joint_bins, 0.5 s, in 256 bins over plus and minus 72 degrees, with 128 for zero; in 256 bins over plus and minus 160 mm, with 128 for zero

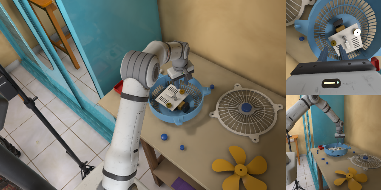R joints -20 43 87 0 49 132, 633 208 109, 1 1 -100, -93 38 -1, 37. Torso joints 521. Camera 20 -334 1095, 36 51 -78, 68 -72 -16

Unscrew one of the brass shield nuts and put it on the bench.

128 135 129 128 120 128 85 128
